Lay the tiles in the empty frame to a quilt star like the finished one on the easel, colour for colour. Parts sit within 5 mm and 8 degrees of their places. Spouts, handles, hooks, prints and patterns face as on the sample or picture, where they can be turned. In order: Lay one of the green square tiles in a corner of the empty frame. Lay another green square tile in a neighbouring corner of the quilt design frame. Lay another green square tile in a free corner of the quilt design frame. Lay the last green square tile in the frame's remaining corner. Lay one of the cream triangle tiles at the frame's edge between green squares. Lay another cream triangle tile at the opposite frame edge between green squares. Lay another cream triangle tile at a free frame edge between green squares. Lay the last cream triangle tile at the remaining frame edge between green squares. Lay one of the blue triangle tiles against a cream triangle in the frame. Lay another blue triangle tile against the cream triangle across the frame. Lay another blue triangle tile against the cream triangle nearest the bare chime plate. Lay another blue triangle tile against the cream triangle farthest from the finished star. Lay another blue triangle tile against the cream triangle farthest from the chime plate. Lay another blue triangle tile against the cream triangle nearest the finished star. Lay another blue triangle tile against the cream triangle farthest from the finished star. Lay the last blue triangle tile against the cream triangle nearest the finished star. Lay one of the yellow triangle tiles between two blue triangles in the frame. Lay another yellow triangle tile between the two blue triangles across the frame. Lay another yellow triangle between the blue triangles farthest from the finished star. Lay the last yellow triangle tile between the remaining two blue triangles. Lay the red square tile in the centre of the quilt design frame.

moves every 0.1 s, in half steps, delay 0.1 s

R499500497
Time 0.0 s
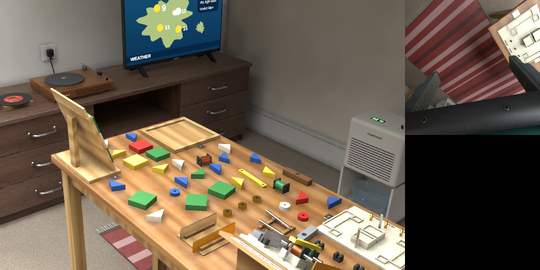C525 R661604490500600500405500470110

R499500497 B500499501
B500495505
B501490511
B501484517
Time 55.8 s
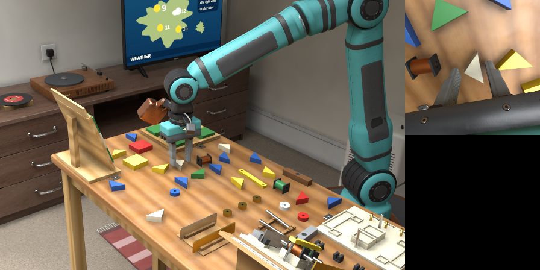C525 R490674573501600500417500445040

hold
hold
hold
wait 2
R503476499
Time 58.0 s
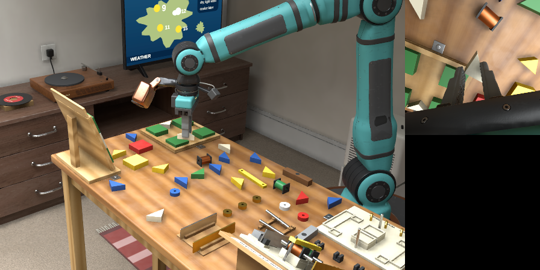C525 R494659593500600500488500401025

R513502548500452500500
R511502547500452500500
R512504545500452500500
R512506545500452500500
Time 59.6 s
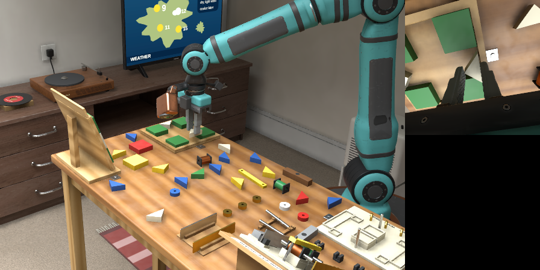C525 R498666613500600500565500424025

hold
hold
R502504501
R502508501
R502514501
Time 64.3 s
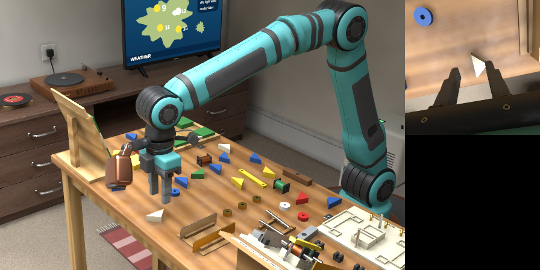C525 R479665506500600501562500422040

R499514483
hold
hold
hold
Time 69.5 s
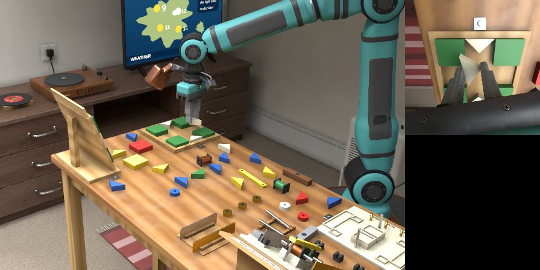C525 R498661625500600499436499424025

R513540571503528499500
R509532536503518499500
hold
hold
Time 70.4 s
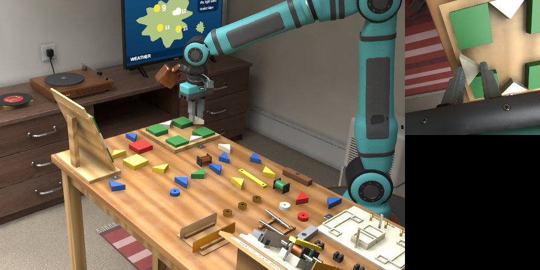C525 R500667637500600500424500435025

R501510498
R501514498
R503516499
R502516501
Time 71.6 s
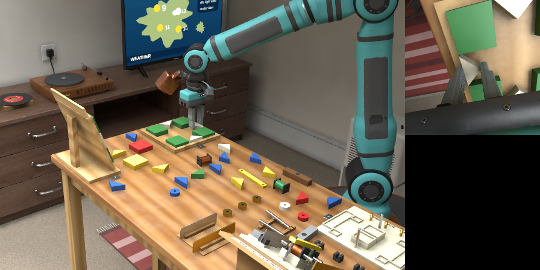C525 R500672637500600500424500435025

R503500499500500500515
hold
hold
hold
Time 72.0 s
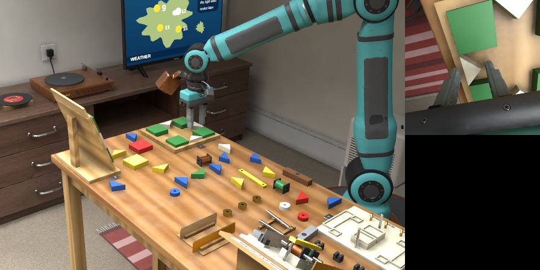C525 R500672637500600500424500435040

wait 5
R504500498
hold
hold
hold
R500478500
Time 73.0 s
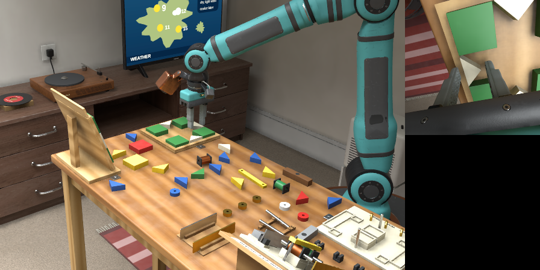C525 R501672637500600500424500435040

R505458496
R519444476
R536448452
R556462424500498500500
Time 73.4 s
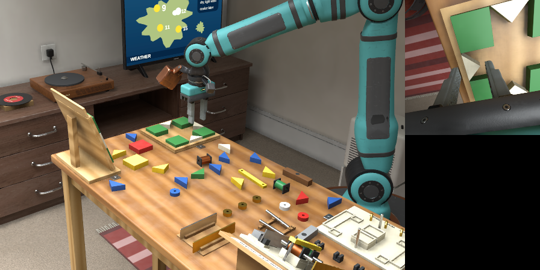C525 R502665634500600500424500435040

R569476406
R576490394500496500500
R579498389
R580508387
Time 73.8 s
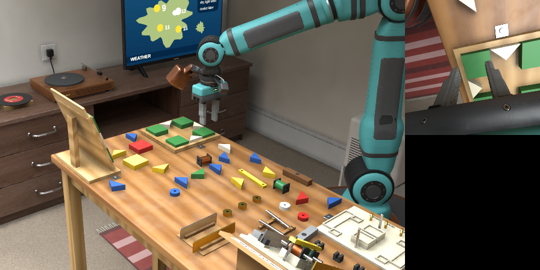C525 R513662618500600501425500434040

R577516392498498499500
R562526414
R544530440497498501500
R524526468
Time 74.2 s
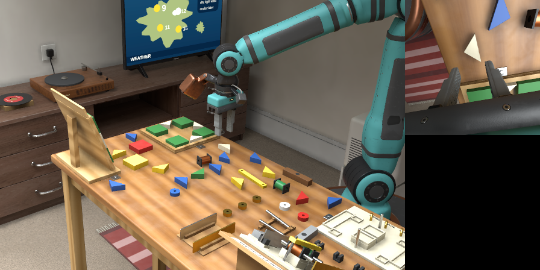C525 R524665604500600500426500433040

R514516485
R506506494500498500500
hold
hold
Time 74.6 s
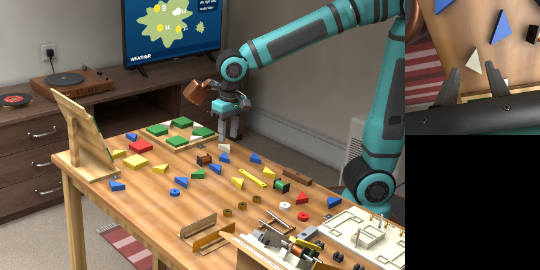C525 R525667602500600500426500432040

hold
R502514501
R501528503
R501538503
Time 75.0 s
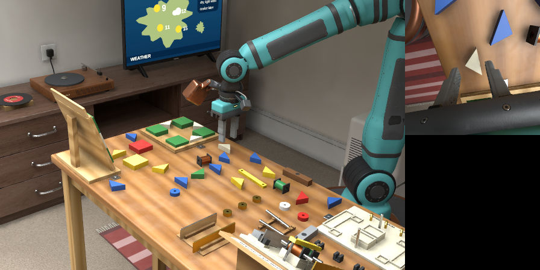C525 R525668602500600500427500432040

R502538501
R502528501
R503518499
hold
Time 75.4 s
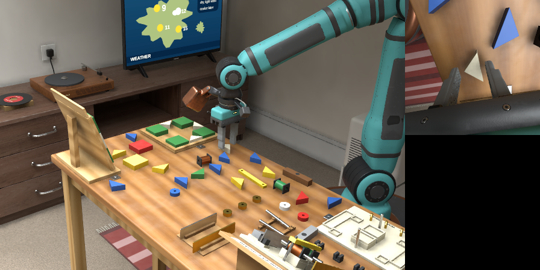C525 R525673602500600500427500432040

hold
hold
R502502501500500500475
hold
hold
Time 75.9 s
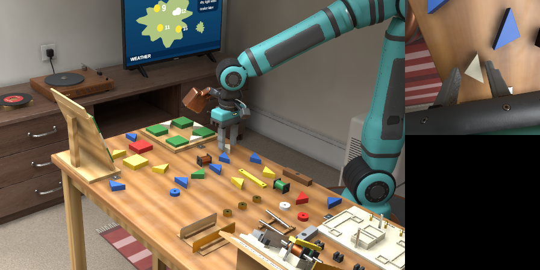C525 R525674602500600500427500432029

hold
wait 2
R501476498
R497452501
R481430505
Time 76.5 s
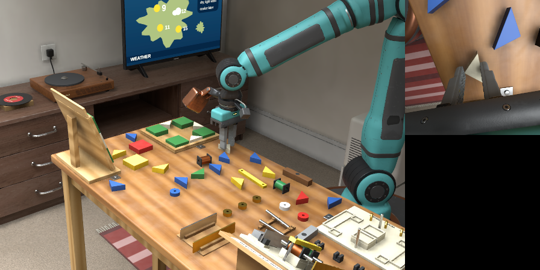C525 R525672602500600500427500432025

R455428512500502500500
R422442520
R395460527500502500500
R378478531500502500500
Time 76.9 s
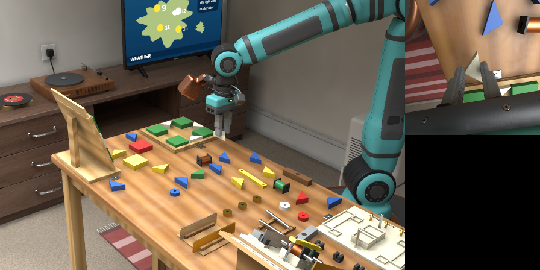C525 R517661604500600500426500433025

R370490533
R367498534499502502500
R366504535
R369516535501504503500
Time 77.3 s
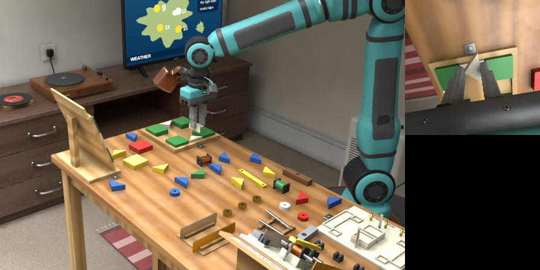C525 R496659609500600500425500433025

R375526532
R404536523
R436540517
R469530509
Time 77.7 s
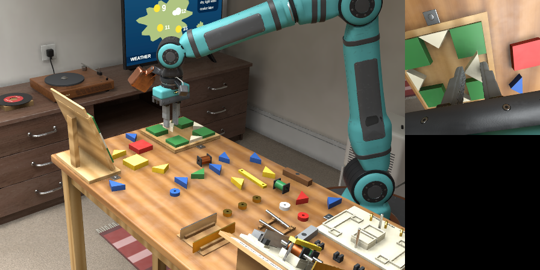C525 R477663614500600500424500435025

hold
hold
hold
R503502499
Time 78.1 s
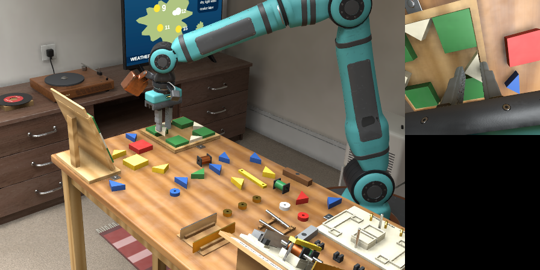C525 R475666615499600500424500435025

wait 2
R503504499
R504508500500502500500
R504512500
R503514499
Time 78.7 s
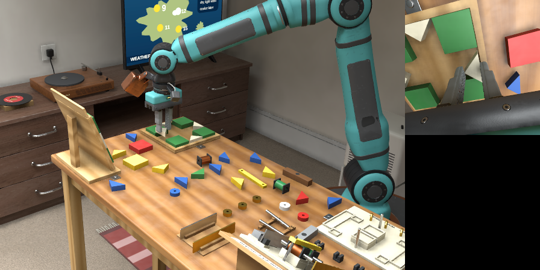C525 R475667615500600500424500435025

R503514499
R503516499
R503516499
R503516499
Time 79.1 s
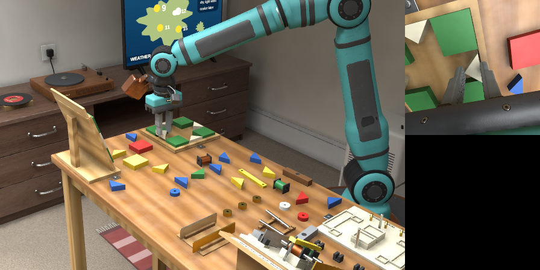C525 R475670615500600500424500435025

R501516498
R501514498
R499510497
R499506497
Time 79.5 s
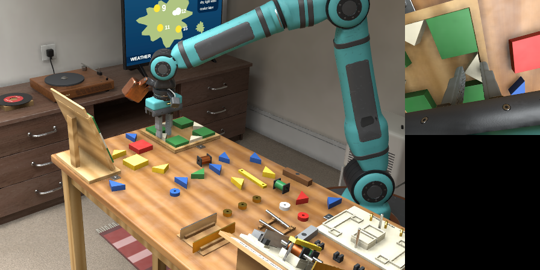C525 R475672615500600500424500435025

hold
R501502498
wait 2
R501502498500500500515
hold
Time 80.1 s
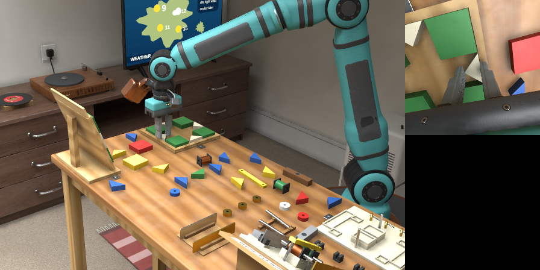C525 R475672615500600500424500435033

hold
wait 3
R503478499
R500456500
R482444503
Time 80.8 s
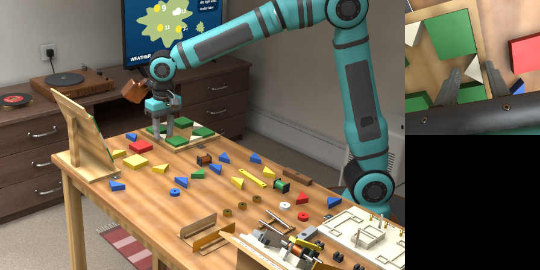C525 R474671614500600500424500435040

R457450505500498500500
R430468507500496500500
R410484509
R402498511500496500500
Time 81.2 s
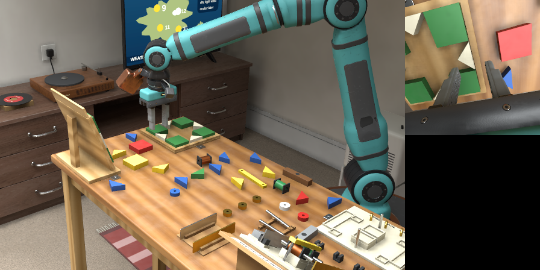C525 R467664615500600500425500434040

R402508511500496500500
R423520507500496500500
R447524505
R473520502
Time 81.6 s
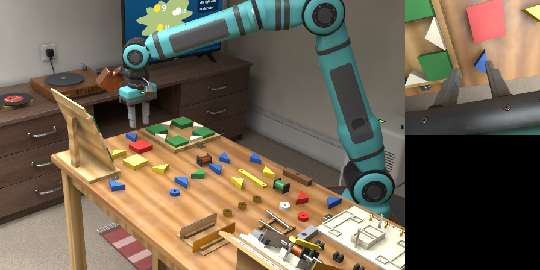C525 R452665617501600500426500433040

R490512501
hold
hold
hold
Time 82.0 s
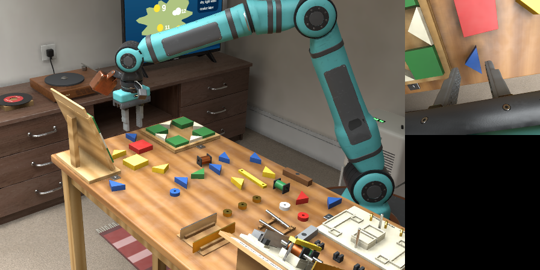C525 R450667617500600500426500432040

R503512499
R503524499
R503532499
R503534499
R503526499
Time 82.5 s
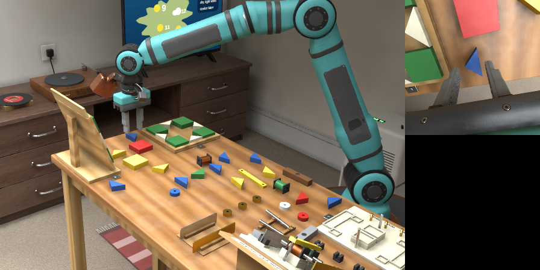C525 R450670617500600500426500432040

R503516499
hold
hold
R501502498500498500475
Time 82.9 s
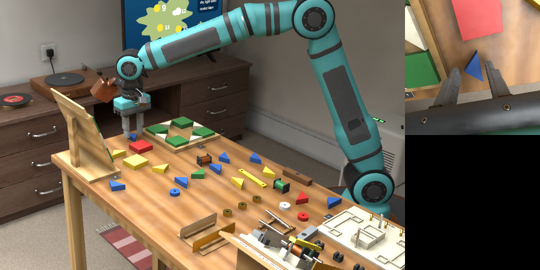C525 R450673617500600500426500432040

hold
hold
hold
hold
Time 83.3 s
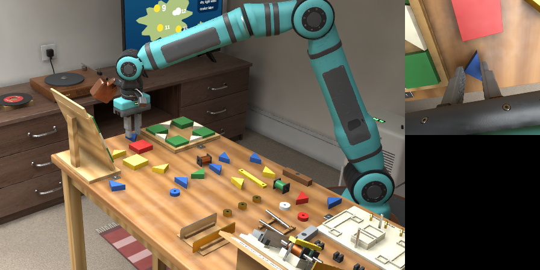C525 R450673617500600500427500432025

hold
R502476501
R505450503
R520426512499502502500
R544420524
R576436544500504500500
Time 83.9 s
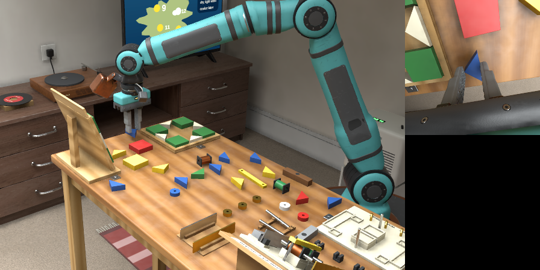C525 R451666618500600500427500432025

R601460561500504500500
R618490572
R618514572500504500500
R594534557
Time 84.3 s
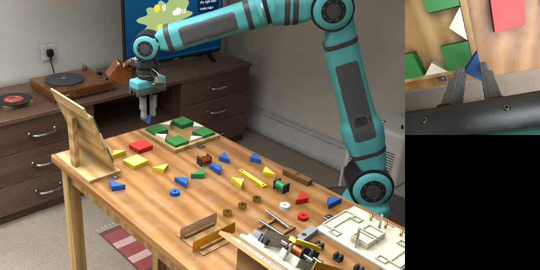C525 R466660627500600499425499434025

R563542536
R532536517503502499500
R515520507
hold
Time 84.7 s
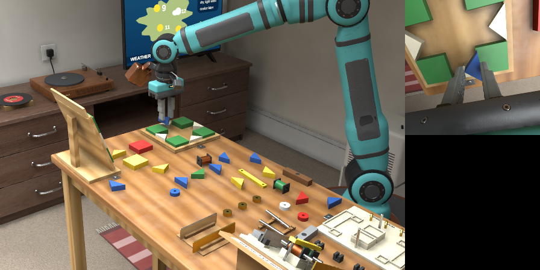C525 R476666633500600500424500435025

R504500500500500500500
hold
hold
R503502499
R503504499
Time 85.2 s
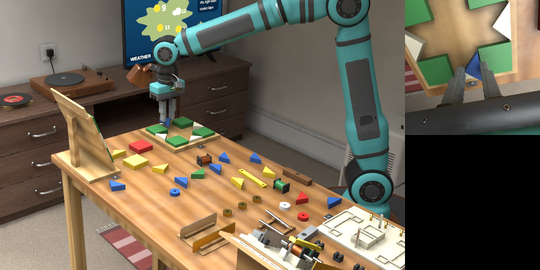C525 R477666633500600500424500435025

R503508499500502500500
R503512499
R503514499
R502516501
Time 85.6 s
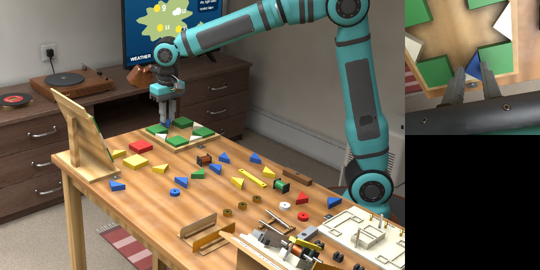C525 R477667633500600500424500435025

R502516501
R502516501
R500514500
R496512502
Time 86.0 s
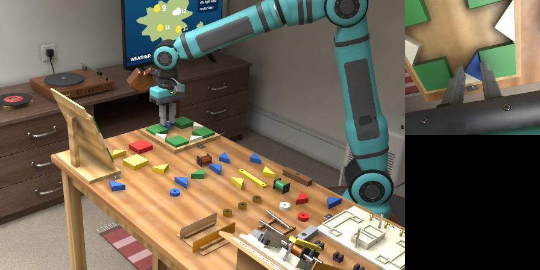C525 R477670634500600500424500435025

R496508502
hold
hold
hold
R502502501500500500515
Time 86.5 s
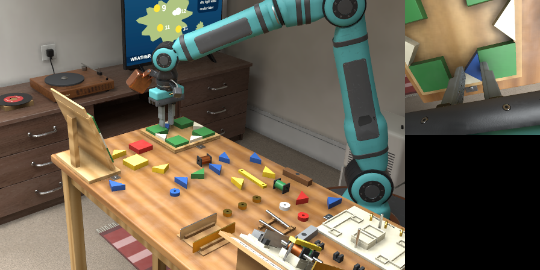C525 R476671634500600500424500435025

hold
hold
hold
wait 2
R501482498
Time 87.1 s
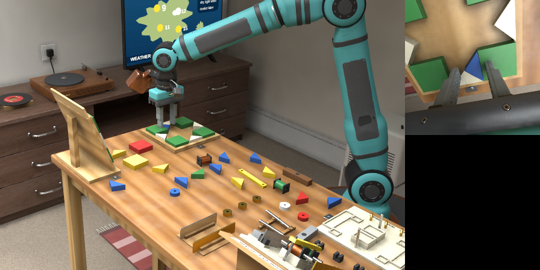C525 R476671634500600500424500435040

R503466495
R518454474
R536454449499502502500
R554464418
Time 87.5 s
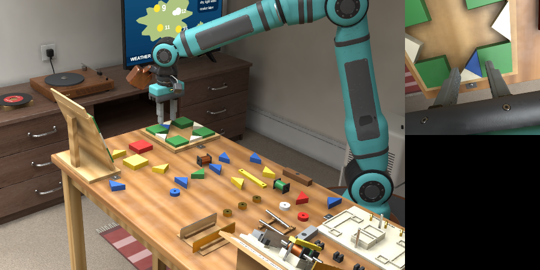C525 R478665631500600500423500436040

R567476398500504500500
R571488387500504500500
R575496381500504500500
R576498380500504500500
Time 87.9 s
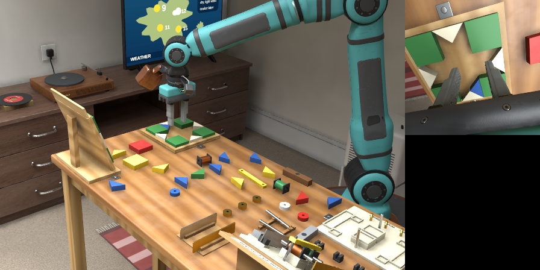C525 R488662614500600500422500437040

R577500381
R578500379500504500500
R578500379
R578502379498504499500
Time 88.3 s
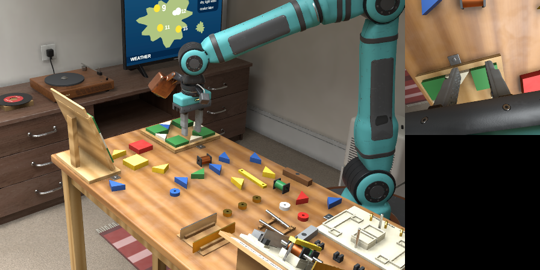C525 R500662595500600501421500439040

R577504381498504499500
R577510381498504499500
R574516386
R561524408498504499500
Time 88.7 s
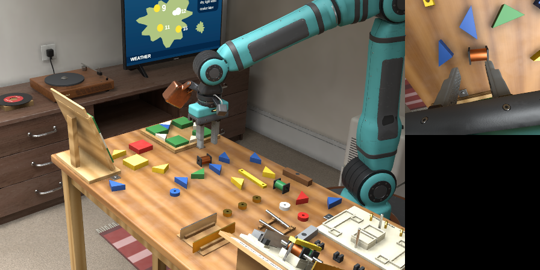C525 R512663576500600501420500440040

R541530436
R524524465
hold
hold
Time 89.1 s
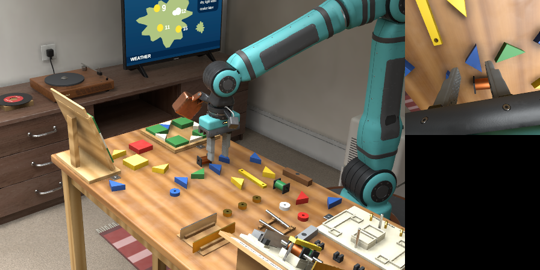C525 R517667568500600500419500441040

R501502498499500502500
hold
hold
R502514501
R502526501
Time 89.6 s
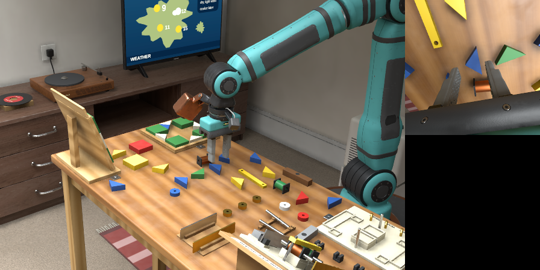C525 R517667568500600500419500441040

R502534501
R502534501
R502526501
R502518501
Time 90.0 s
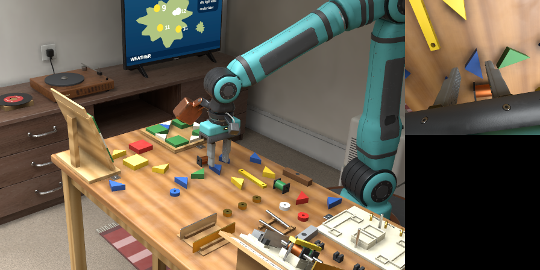C525 R517672568500600500419500441040

R500510500
hold
hold
R502502501500500500475
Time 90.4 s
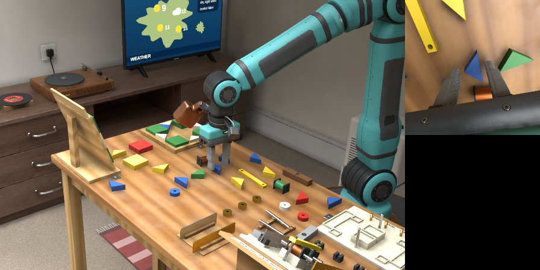C525 R517673568500600500419500441040

hold
hold
hold
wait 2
R503476499
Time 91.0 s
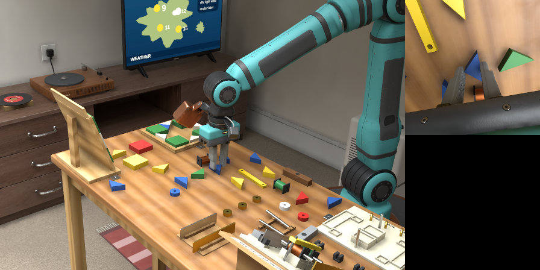C525 R517673568500600500419500441025

R501450503
R491430518
R479428541500498500500
R464440571500496500500
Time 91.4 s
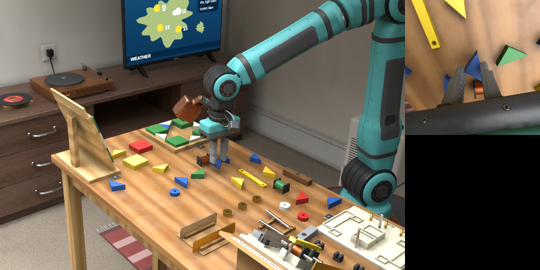C525 R516666569500600500419500441025

R452458597500494500500
R443476613500494500500
R441490621502494501500
R439498622502494501500
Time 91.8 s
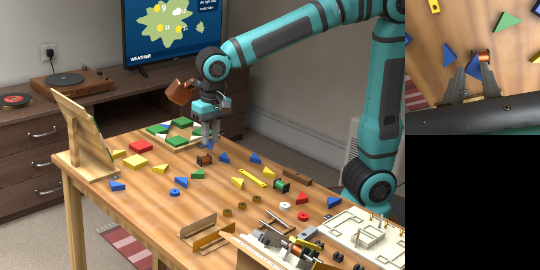C525 R508659584500600499421499439025

R438506624502494501500
R439516622502494501500
R443526617502494501500
R457538591
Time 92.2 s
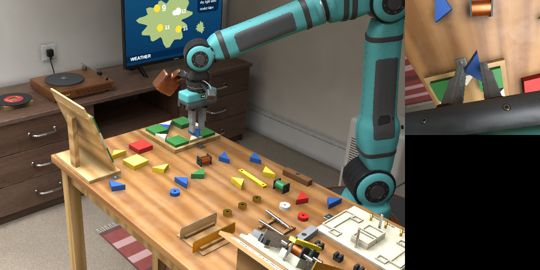C525 R499660603500600499423499437025

R470540561502496501500
R486532531
hold
hold
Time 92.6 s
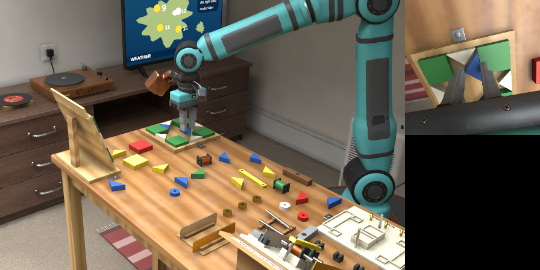C525 R494665613500600500424500435025

hold
hold
R503504499
R503506499
R503510499
